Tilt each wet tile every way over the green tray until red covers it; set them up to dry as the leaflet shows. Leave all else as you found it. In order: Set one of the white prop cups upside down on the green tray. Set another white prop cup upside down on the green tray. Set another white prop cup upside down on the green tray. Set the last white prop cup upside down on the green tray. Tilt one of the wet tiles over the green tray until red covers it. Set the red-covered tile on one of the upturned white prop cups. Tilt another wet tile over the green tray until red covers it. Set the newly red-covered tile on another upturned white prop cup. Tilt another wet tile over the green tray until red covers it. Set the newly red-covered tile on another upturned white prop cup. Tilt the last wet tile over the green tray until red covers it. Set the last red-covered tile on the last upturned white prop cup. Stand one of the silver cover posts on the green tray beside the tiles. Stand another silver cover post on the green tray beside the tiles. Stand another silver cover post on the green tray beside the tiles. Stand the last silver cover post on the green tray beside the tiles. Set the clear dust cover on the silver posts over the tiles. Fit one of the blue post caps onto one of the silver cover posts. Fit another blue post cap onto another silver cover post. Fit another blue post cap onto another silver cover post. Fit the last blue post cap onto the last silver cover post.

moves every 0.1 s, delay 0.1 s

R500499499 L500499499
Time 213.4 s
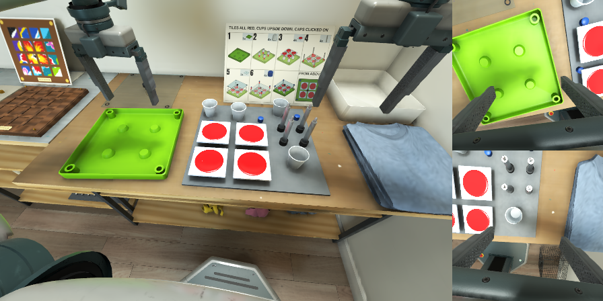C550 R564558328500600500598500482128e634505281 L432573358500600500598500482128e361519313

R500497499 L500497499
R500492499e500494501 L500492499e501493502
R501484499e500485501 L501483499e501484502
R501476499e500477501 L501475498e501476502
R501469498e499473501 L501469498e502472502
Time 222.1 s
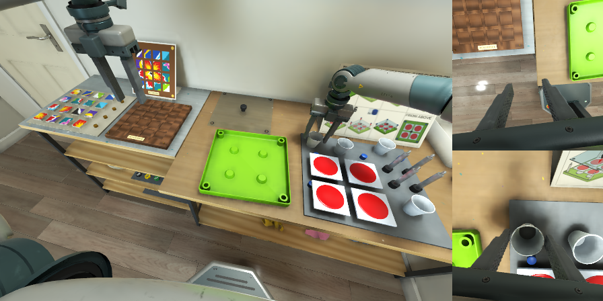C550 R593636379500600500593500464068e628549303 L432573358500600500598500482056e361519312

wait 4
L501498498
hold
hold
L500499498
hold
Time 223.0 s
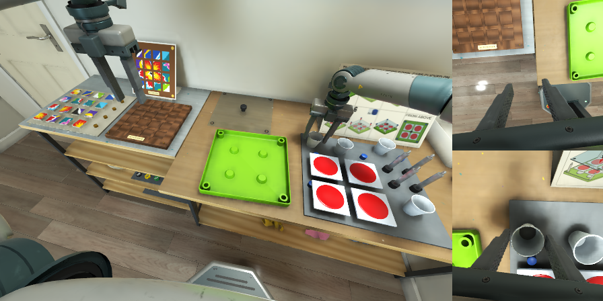C550 R593636379500600500593500464068e628549303 L432573358500600500598500482056e361519312

hold
R500499499500500500497
hold
R500499499500500500497
hold
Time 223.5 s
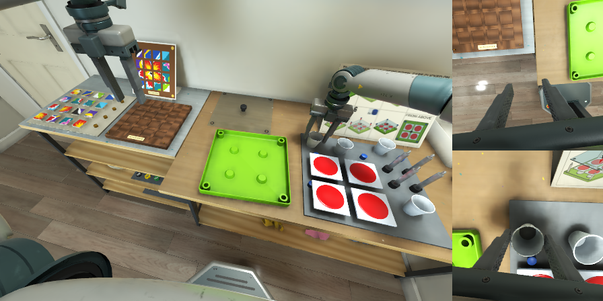C550 R593636379500600500593500464062e628549303 L431573358500600500598500482056e361519312

R500499499500500500497
hold
R501499498500500500497
hold
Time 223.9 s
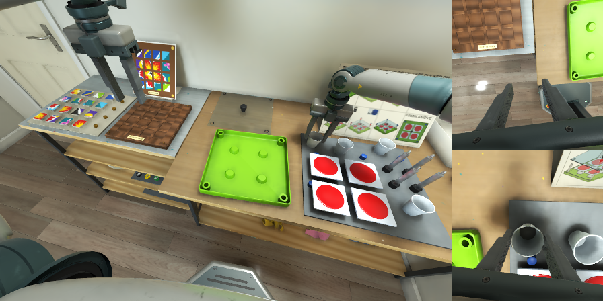C550 R593636379500600500593500464056e628549303 L431573358500600500598500482056e361519312

R501499499500500500497
R500499499
R500497499 L501497499
R500488499 L504490499500500499500
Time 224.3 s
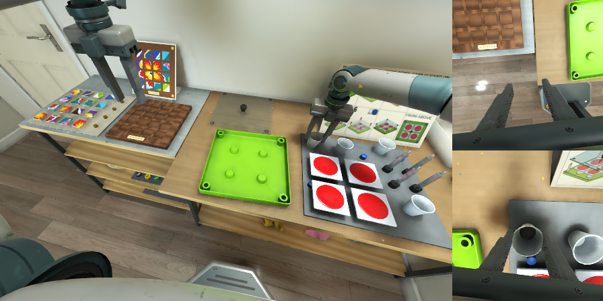C550 R593636379500600500593500464054e628549303 L431573358500600500598500482056e361519312

R499476498500500501500 L511483498500500497500
R492464492496504508500 L529483497499500490500
R484457485490509517500 L548488496497500484500
R475457479485514526500 L564496496496500479500e511503514
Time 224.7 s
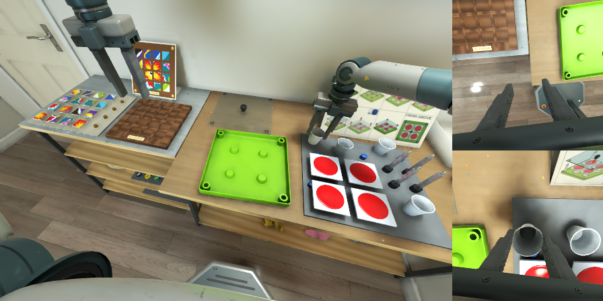C550 R592628378495600497592504462054e629547303 L437568357506600499598494481056e362518313

R469461475481516533500 L573500496496500476500e511507516
R466465472479518536500 L578503495496500474500e511511517
R465465472479519538500 L579502494496500473500e511516518
R465464472479519538500 L578502494495500472500e512521520
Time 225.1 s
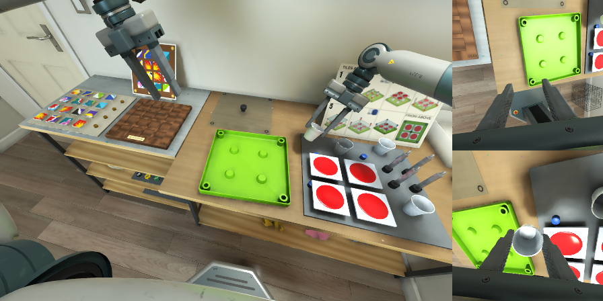C550 R581615370456588482577526441054e632548300 L462569356533594493592466482056e366520318

R466463474478519538500 L578501495495500472500e513523521
R467462475478519538500 L577501496495500472500e515525522
R468462476478519538500 L577501496496500473500e517526523
R470461477478519538500 L576501495496499473500
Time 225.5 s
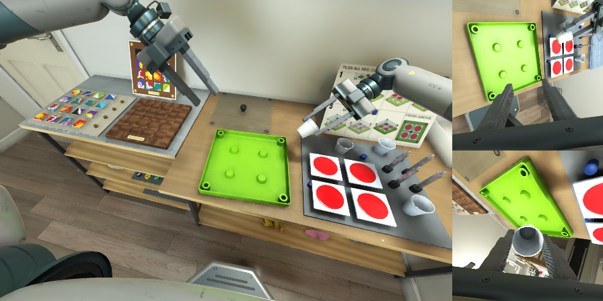C550 R569603361419555479546537419054e638558293 L489569354561578487577438485056e371526324

R471460478478519538500 L576500495496499473500
R472460479478519538500e521535459 L575499495496499472500
R474461480478519538500 L574500496496500472500
R476464482479519537500 L567505496496500475500e531547525
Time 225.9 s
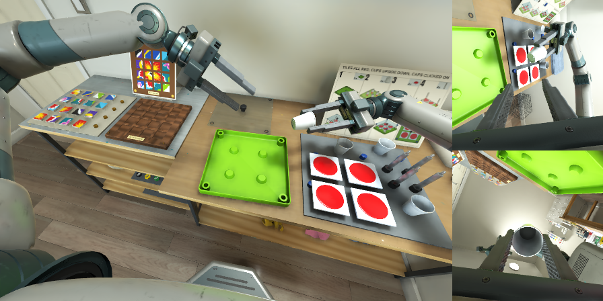C550 R559589354401509491511527404054e646570280 L515570353582555484554417490056e378537333

R479469483480518534500 L559511497497499479500
R484481486484514528500 L548514496498499486500
R488493490488510520500 L539516494
R493500494493506512500 L534515494
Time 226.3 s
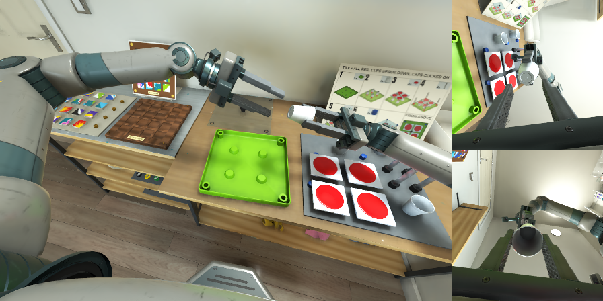C550 R552580349405472513485505401054e650581265 L535574351592535482535406494056e389551341

L533514493
R498500498 L530512494
L525509494
L515505496
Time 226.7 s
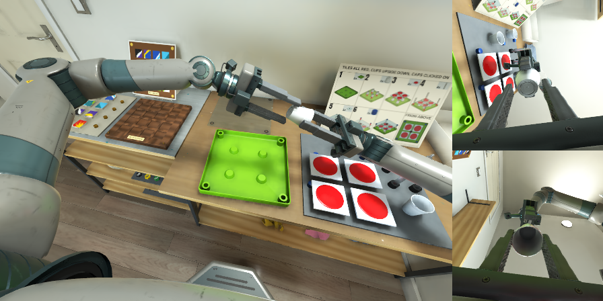C550 R551580349408466518481500402054e650586262 L546579349592534482533406494056e399553345

hold
L501500498
hold
hold
hold
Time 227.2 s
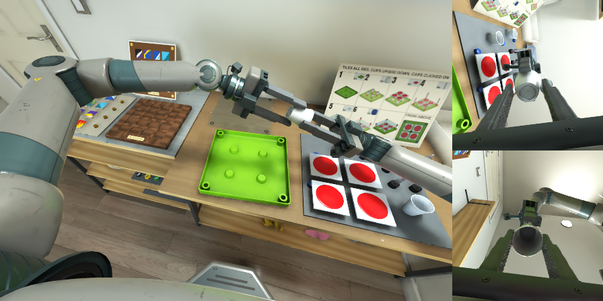C550 R551580349408466518481500402054e650586262 L549580349592534483533406494056e402553347

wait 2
R498499499 L498499499
R497499499
L498499500
hold
R499499499
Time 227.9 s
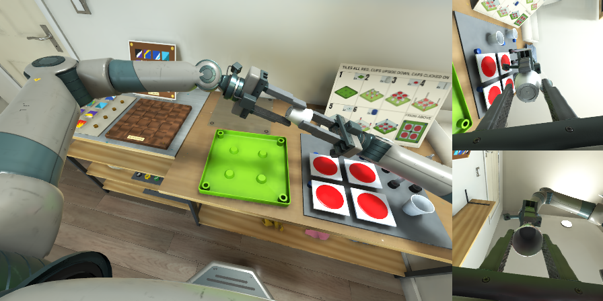C550 R550580349408466518481500402054e650586262 L549580349592534482533406494056e402553347

hold
hold
L499499498500500500497
L499499498500500500496
hold
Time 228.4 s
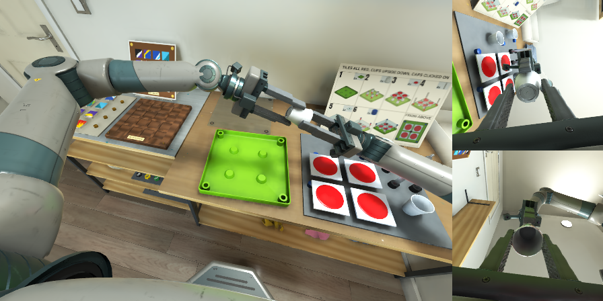C550 R550580349408466518481500402054e650586262 L549580349592534482534406494052e402553347

L499499499500500500497
hold
L499499499500500500497
hold
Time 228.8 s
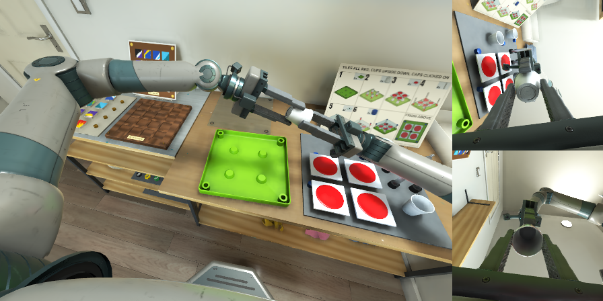C550 R550580349408466518481500402054e650586262 L549580349592534482534406494046e402553347

L499499499500500500497
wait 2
L499499499500500500496
L499499499500500500509
hold
R499499499500500500496 L499499499500500500497
R499499499500500500509
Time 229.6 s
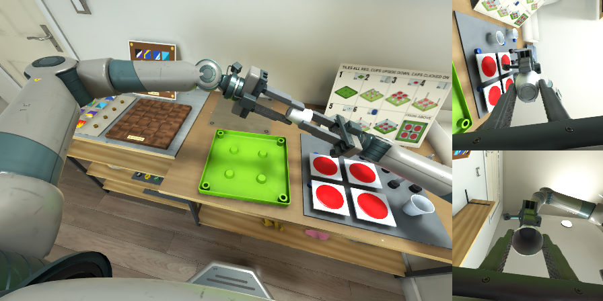C550 R550580349408466518481500402054e650586262 L549580349592534482534406494044e402553347

hold
L499499499500500500509
hold
L499499499500500500497
L499499498501500500509e501497501
hold
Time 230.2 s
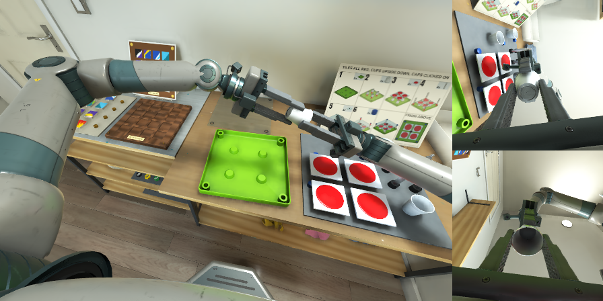C550 R550580349408466518481500402054e650586262 L549580349592534482534406494044e402553347

hold
hold
R499499499500500500513
L499499499
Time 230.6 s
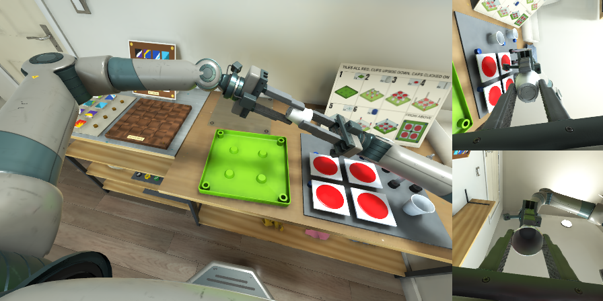C550 R550580348408466518481500402055e650586262 L549580349592534483534406493044e402551347

hold
hold
R501500499 L497498499
R510503497 L489495501
R521505496500500498500e505492493 L480493503500500501500
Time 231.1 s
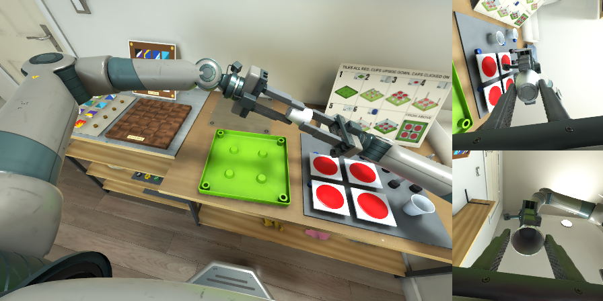C550 R551580348408465518481500402068e650586262 L548579349592535482534406493044e402551347

R530503499499500491500 L476496506501500506500
R534501504497500482500 L477506508502500513500
R537510510495499470500 L485529512504500525500
R541525515493500461500 L492551516506500535500
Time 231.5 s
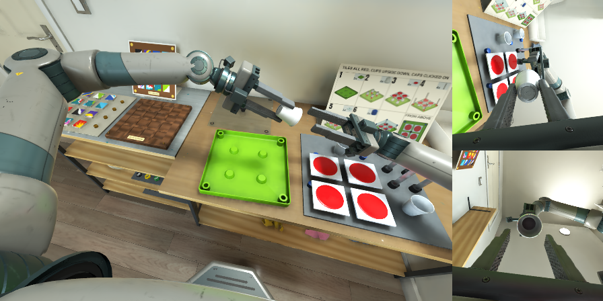C550 R561582349404478518482500402068e653581259 L541580351589543483542410492044e398549345

R545535519492500455500 L496566519507500541500e563438511
R548540520492500453500 L496571521508500544500
R550540520492500452500e497451520 L494570521509499544500
R551540519492501452500 L492568521509499544500
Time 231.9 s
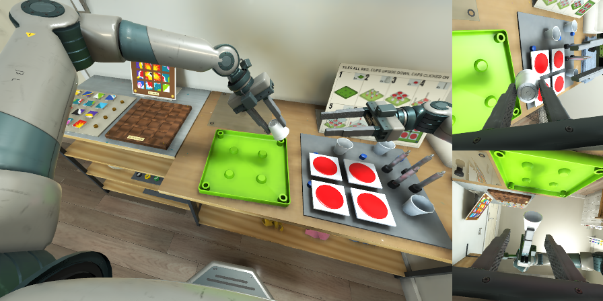C550 R576594355406529517482500402068e656564260 L540603358559580487578439485044e415530348

R552538519492501452500 L492564520509499542500
R554537519492500452500 L493558518508500539500e601499496
R555536519492500451500 L495547514507500531500e584508494
R556535518492500452500 L496535509505500522500e562512494
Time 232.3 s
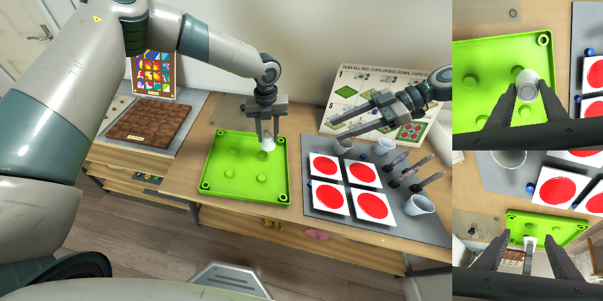C550 R595608361436576511482499402068e653549268 L538624365515599496597485482044e447523348

R554532517493500453500 L497521504503500512500
R550529516493500456500
R539527512495499465500 L498502499
R526525508496499476500
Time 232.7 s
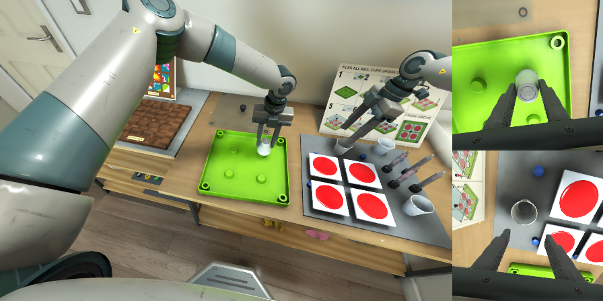C550 R614620367484599503481500402068e645539281 L537632367500600500598500482044e463525346

R514519503498499486500
hold
hold
hold
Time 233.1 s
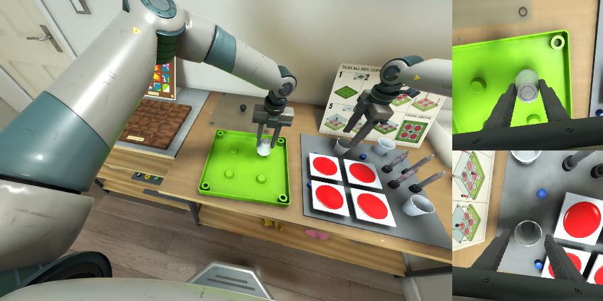C550 R619626369500600500482500402068e640538288 L537632366500600500598500481044e463525346

R497499499500500500500
R498499499
hold
R499500499 L499501499
R498507498 L499508500
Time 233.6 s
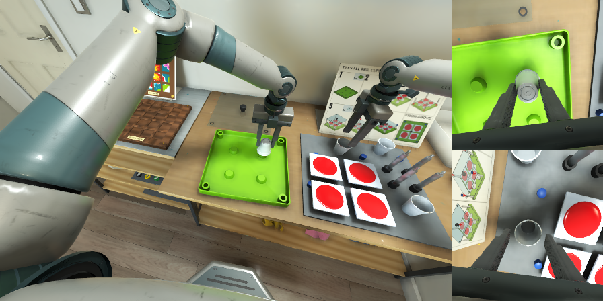C550 R619626369500600500482500402068e640538288 L537632366500600500598500481044e463526346

R498515498 L499516501
R498522498500501500500 L498520501
R498525498e496511507 L499518501501500500500
R498522498 L499511500
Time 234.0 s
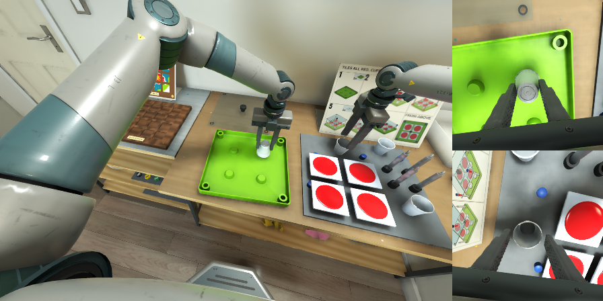C550 R619630369500600500481500402068e640540289 L537637367500600500598500481044e464529347

R499515498500500500500
R499507499
hold
hold
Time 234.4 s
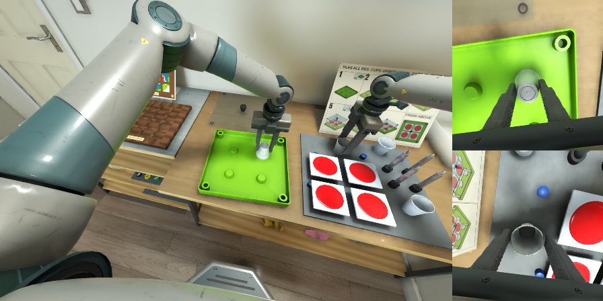C550 R619636368500600500481500402068e640542290 L537639367500600501598500481044e464530347

hold
hold
R498499499500500500497 L499500499500500500512
R499499499500500500496
hold
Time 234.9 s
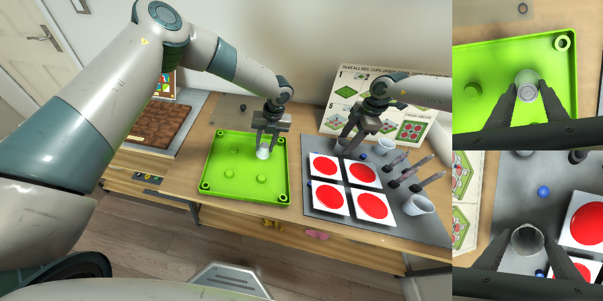C550 R619637368500600500481500402064e640543290 L537639367500600500598500481045e464530347

R499498499500500500497
hold
R499498499500500500497
hold
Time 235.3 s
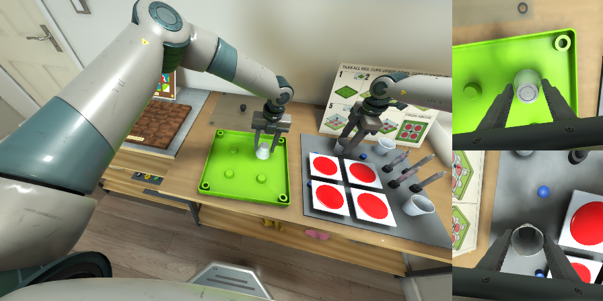C550 R619637368500600500481500402061e640543290 L537639367500600500598500481056e464530347

R499499499500500500497
hold
hold
R498493499 L498495499
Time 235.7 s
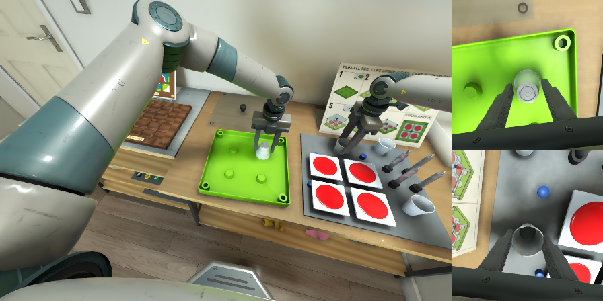C550 R619637368500600500481500402055e640543290 L537639367500600500598500481056e464530347

R499483499 L498487499
R492469498501500504497 L499478499500500499500e497488498
R480457494503500513496 L499470498500500498500e494484498
R464454490505500525509 L499462495499500492500e477481500
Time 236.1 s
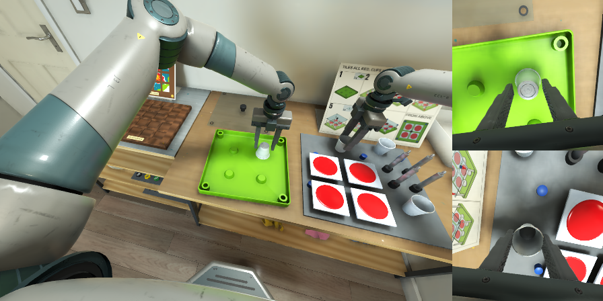C550 R618630368497600500481500402054e640541288 L537635367500600500598500481056e463528346

R450457485506500535497 L498454491497500483500e450483504
R440459484507500542496 L497448487495500473500e425486505
R435459484508500546509 L495444485494501467500
R435458483508500547497 L494441483493501464500
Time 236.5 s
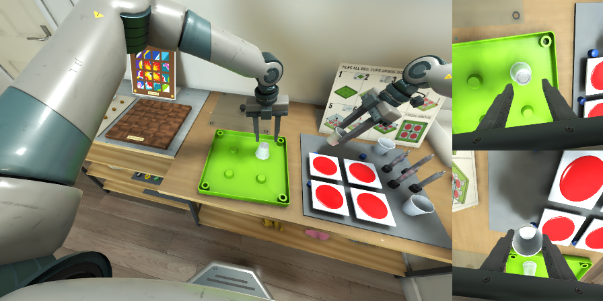C550 R600616364458591508481500402052e647542278 L536620364521598497596478482056e449521348

R437457483509500548496 L495439483493500463500
R439456482509500548509 L495438482492500462500e411534494
R441455482509500548497 L494437483493500462500e417543490
R443454482508500548500 L492436483493500462500e424552487
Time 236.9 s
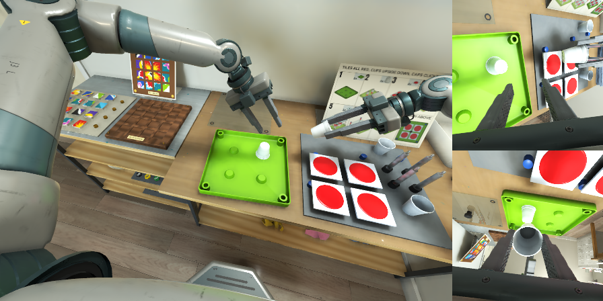C550 R579602358417554515482500402052e654554266 L536599358560579489578439485056e417525347

R444453482508500548509 L491436484493500462500e433560485
R448454482508501547500 L493444486493500465500e451563487
R451457482508501546500 L498460488495500472500e470556491
R461467484506501540500 L508479490496500481500e490543498
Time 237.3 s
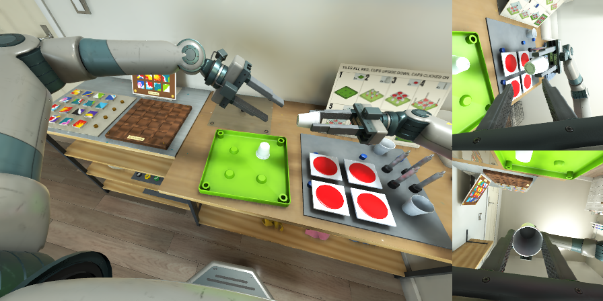C550 R560586353402501518482500402052e655570261 L534579353587546484545411491056e394541343

R471483488505501531500 L518496492498500489500e508526505
R483495492503501520500 L526506493
L530510493
L529510493
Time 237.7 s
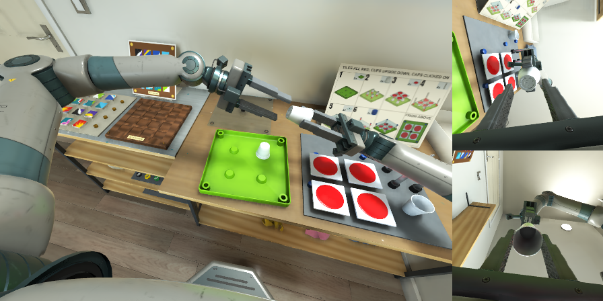C550 R551580349407467518481500402052e651587261 L540577351592534483534406493056e393551343

L525509494
L517506496500500500500
R498499499 L509503497
hold
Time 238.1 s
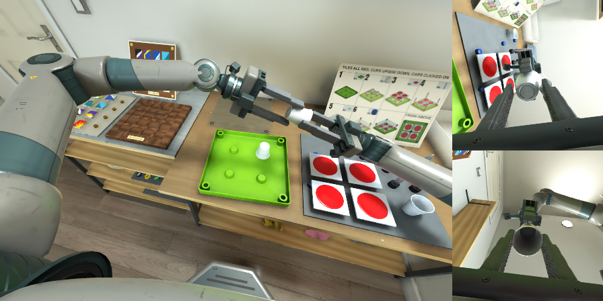C550 R550581349408466518481500402052e650589261 L548580349592534482534406493056e401552346

hold
hold
hold
L499499499500500500497
hold
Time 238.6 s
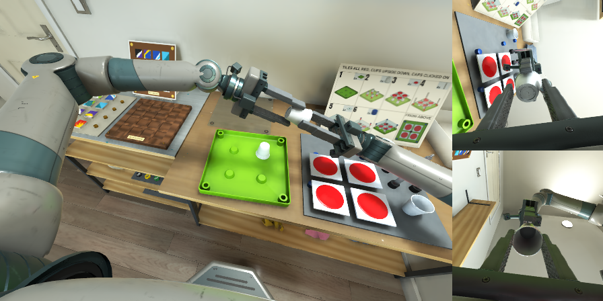C550 R550581349408466518481500402052e650589261 L549580349592534482534406493056e402551347

L499499499500500500497
hold
L499499499500500500497
hold
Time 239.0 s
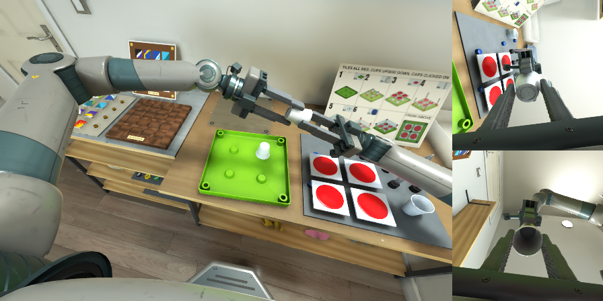C550 R550581349408466518481500402052e650589261 L549580349592534482534406494050e402551347

L499499499500500500497
hold
hold
R499499499501500500509
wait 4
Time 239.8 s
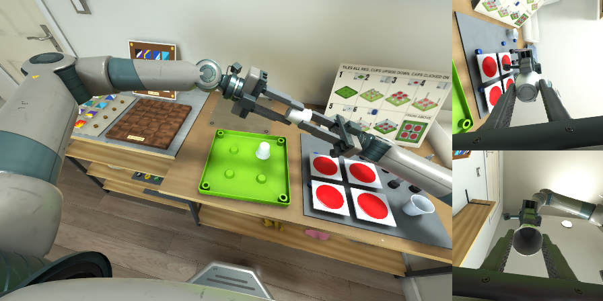C550 R550581349408466518481500402053e650589261 L549580349592534482534406493045e402551347

R499499499500500500515
hold
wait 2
R505501498 L494497499
R517505496e504495495 L485493501
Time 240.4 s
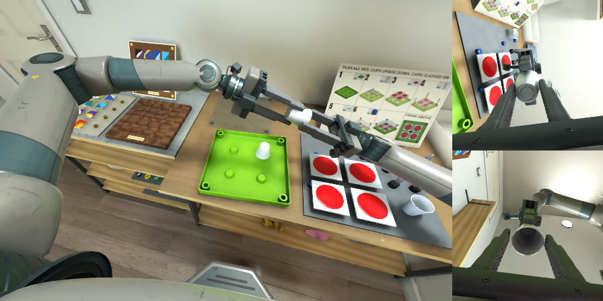C550 R550581349408466518481500402068e649589261 L549580349592534482534406494045e402551347

R531505491499500495500 L477494501501500503500
R542501484498500486500 L474499499502500509500
R552505477496499474500 L478516493504501519500
R561518470494499464500 L485540486505501530500e526427501
